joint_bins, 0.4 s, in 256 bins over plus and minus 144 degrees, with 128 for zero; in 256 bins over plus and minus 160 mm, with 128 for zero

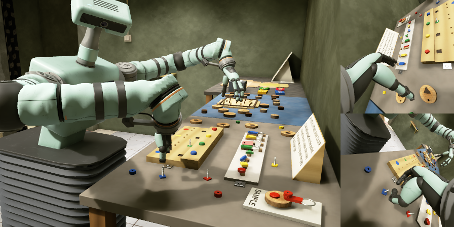R joints 88 81 -60 98 158 -93 -44, 521 -235 844, 0 1 -100, -29 96 1, 6, tips 15 26 90, 15 53 91, 6 36 62. L joints 95 86 -55 101 126 -76 16, 594 251 929, -1 0 -100, -71 70 0, 81, tips 13 10 103, 18 -89 104, 3 -90 105. Torso joints 91. Base. Camera 776 -846 1118, -35 91 -23, 93 37 1

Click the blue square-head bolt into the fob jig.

127 127 128 127 128 127 126 21 128 128 128 128 128 128 128 128 128 128 128 128 128 128 128 128 255 128 128 128 128 128 128 128 128 128 128 128 128 128
